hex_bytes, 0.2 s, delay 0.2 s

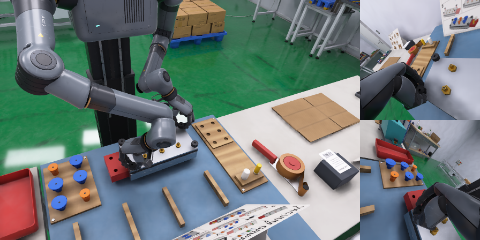R -103 721 524, 0 100 -1, -92 0 40, 20, tips 17 28 123, 25 64 125, 6 64 125, -13 41 58. L 70 721 745, 0 100 -1, -99 0 15, 19, tips 17 -29 123, 25 -65 124, 6 -65 124, -13 -40 60. Base. Camera 821, 6 68 73, 100 -9 0

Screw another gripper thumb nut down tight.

7FA8068007E87F2D84F468008008008008008008008008007FE80D7F58038027FB7FD7F6D88F3B80B7F17F28008008008008008007FF7F57F4800800800
